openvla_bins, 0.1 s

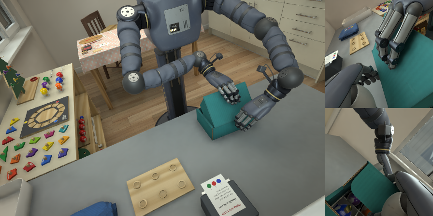R 288 -40 790, 36 88 31, 40 15 -90, 64, tips 15 15 125, 20 94 126, 4 93 125, -12 93 122, -28 94 107. L 348 47 753, 10 61 79, 91 -38 18, 68, tips 14 -6 124, 20 -88 125, 4 -90 125, -13 -91 122, -27 -90 109. Base. Camera 1410, -17 -74 -65

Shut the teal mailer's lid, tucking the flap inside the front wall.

129 130 129 136 124 131 126 128 127 128 128 128 128 128 128 128 128 127 128 128 127 128 128 128 128 128 128 128 184 128 128 128 128 128 128 128 128 128 128 128 128 128 128 128 128 128 128
